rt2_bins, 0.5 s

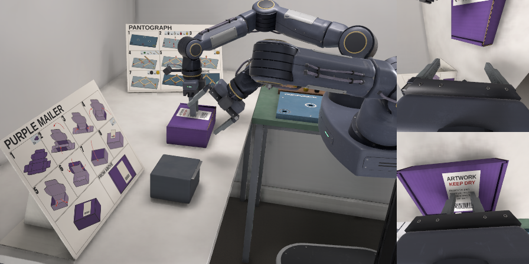R 583 -197 77, -9 1 -100, -10 -99 0, 36. L 539 -22 129, 69 -8 -72, -71 7 -70, 110. Base. Camera 495 1274 677, 4 -91 -42, -100 -7 4

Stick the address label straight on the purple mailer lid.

0 100 131 140 126 108 128 172 128 128 128 128 128 128 0 128 128 128
